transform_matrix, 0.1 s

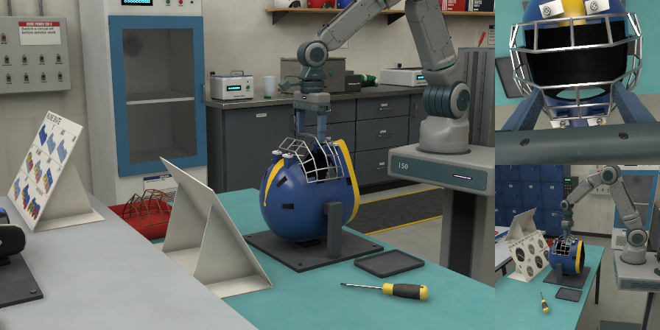R 505 -147 1067, 1 0 -100, -17 -99 0, 82. Base. Camera 1641 933 1331, -63 -75 -22, -77 64 -1
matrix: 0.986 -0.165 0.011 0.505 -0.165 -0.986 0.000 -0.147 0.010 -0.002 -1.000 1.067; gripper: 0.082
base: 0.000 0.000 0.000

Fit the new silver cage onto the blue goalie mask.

matrix: 0.986 -0.165 0.002 0.504 -0.165 -0.986 -0.001 -0.147 0.002 0.001 -1.000 1.061; gripper: 0.075
